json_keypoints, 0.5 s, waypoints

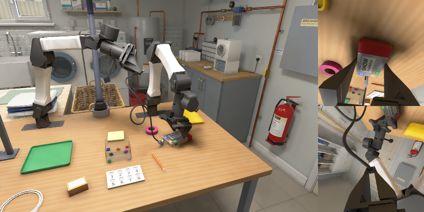R 284 192 321, 46 83 -33, -80 21 -57, 15. L 356 369 35, 8 -21 -97, 95 30 1, 75. Camera 1089 73 523, -88 23 -41, 25 97 1
{"right": {"points": [229.0, 93.2, 360.9, 297.6, 188.5, 331.1, 269.7, 196.0, 311.2]}, "left": {"points": [346.6, 393.7, 152.3, 401.6, 382.9, 36.0, 311.0, 354.3, 34.7]}}

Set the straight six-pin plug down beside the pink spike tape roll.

{"right": {"points": [228.2, 93.3, 360.9, 292.9, 189.8, 328.4, 272.6, 195.2, 313.9]}, "left": {"points": [334.2, 435.9, 144.2, 403.1, 386.2, 47.0, 312.6, 357.5, 43.9]}}
